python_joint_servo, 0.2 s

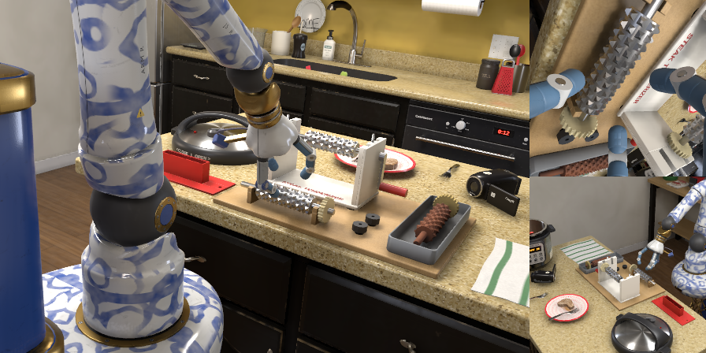R joints -6 -16 -11 143 -3 20 -3, 417 -31 94, 54 -2 -84, 84 1 54, 60, tips 0 -38 146, 33 18 147, -33 19 147. Torso joints 494. Base. Camera -429 -481 438, 81 47 -34, 53 -85 8
arm.servo_j([-0.102, -0.281, -0.190, 2.502, -0.058, 0.343, -0.048])
arm.gripper.move(0.060)
arm.move_thumb(0.000, -0.038, 0.146)
arm.move_index(0.033, 0.018, 0.147)
arm.move_middle(-0.033, 0.019, 0.147)
torso.move(0.494)
base.move(0.000, 0.000, 0.000)

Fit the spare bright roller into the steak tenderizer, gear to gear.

arm.servo_j([-0.107, -0.272, -0.188, 2.508, -0.049, 0.330, -0.042])
arm.move_thumb(0.000, -0.038, 0.147)
arm.move_index(0.033, 0.019, 0.147)
